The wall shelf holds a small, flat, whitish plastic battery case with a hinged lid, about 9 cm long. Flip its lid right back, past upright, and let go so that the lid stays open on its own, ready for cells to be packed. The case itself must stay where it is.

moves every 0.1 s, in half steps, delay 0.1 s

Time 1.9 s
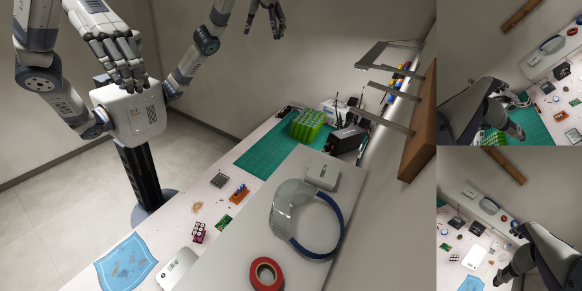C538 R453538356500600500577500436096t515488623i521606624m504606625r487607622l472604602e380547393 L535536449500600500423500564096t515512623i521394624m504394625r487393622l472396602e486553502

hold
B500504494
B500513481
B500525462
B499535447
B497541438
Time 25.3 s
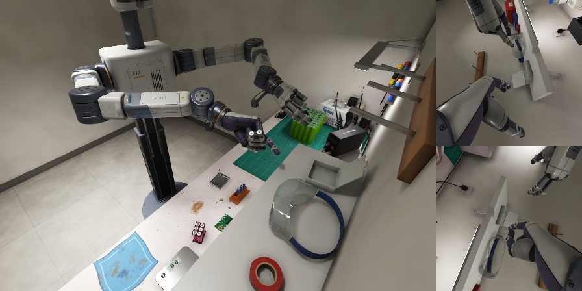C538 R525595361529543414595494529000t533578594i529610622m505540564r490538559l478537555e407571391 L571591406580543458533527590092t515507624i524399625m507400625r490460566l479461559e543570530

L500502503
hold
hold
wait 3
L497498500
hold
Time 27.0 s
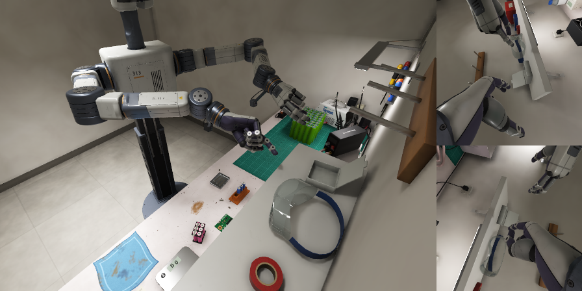C538 R524595361529543414596494529000t533578594i529610622m505540564r490538559l478537555e406571390 L571591407580543458533527591092t515507624i524399625m507400625r490460566l479461559e543570532

done
